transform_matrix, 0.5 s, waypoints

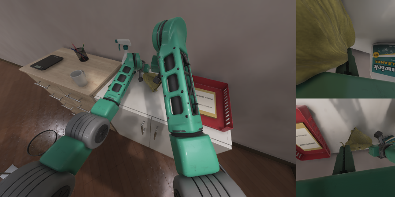R 661 105 322, 36 7 -93, -17 98 0, 2. L 845 286 188, 67 0 -74, -5 100 -5, 2. Base. Head 23 52. Camera 269 28 660, 57 24 -79, 38 -92 0
right matrix: -0.917 -0.174 0.359 0.661 -0.161 0.985 0.066 0.105 -0.365 0.003 -0.931 0.322; gripper: 0.002
left matrix: -0.743 -0.050 0.667 0.845 -0.069 0.998 -0.002 0.286 -0.666 -0.047 -0.745 0.188; gripper: 0.002
base: 0.000 0.000 0.000
head: 0.393 0.906

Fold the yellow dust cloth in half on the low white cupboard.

right matrix: -0.917 -0.170 0.360 0.662 -0.158 0.986 0.060 0.106 -0.365 -0.002 -0.931 0.323; gripper: 0.000
left matrix: -0.734 -0.049 0.678 0.846 -0.068 0.998 -0.001 0.288 -0.676 -0.047 -0.735 0.216; gripper: 0.000
